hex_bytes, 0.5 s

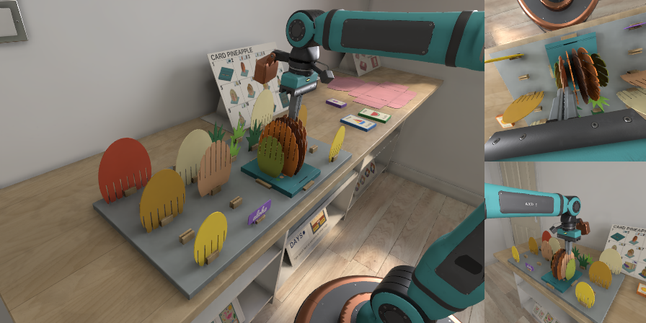R 164 329 774, 0 100 0, -65 0 -76, 1. Camera 520, 3 53 84, 100 -6 0

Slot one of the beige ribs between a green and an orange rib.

8057FF882800800800FF8
